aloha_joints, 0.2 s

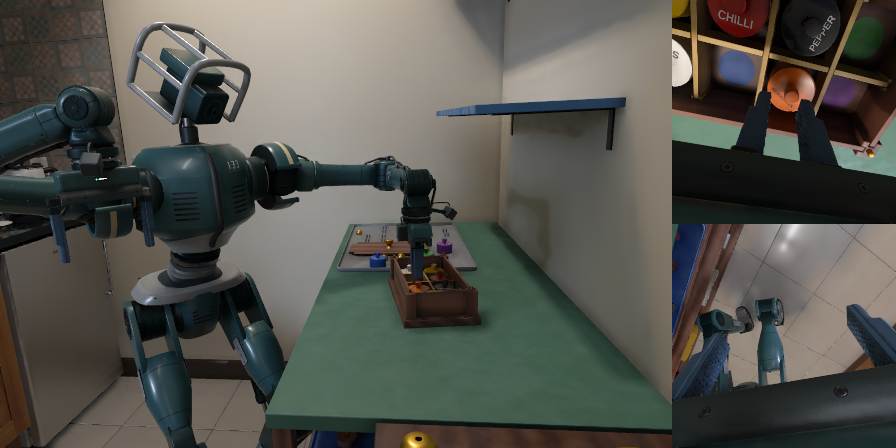R joints 115 62 -86 114 -68 109 -125, 372 -273 270, 0 0 -100, 0 -100 0, 110. L joints 76 72 -75 107 87 -93 -91, 421 363 89, 0 0 -100, 81 -59 0, 25. Torso joints 310. Base. Camera 1141 -403 443, -78 58 -22, 60 79 -5
[1.334, 1.250, -1.315, 1.866, 1.510, -1.623, -1.593, 0.23, 2.003, 1.086, -1.498, 1.982, -1.188, 1.898, -2.173, 1.00, 0.310, 0.000, 0.000, 0.000]

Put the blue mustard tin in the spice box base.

[1.329, 1.374, -1.287, 1.949, 1.575, -1.637, -1.596, 0.24, 2.004, 1.086, -1.497, 1.984, -1.187, 1.898, -2.172, 1.00, 0.310, 0.000, 0.000, 0.000]
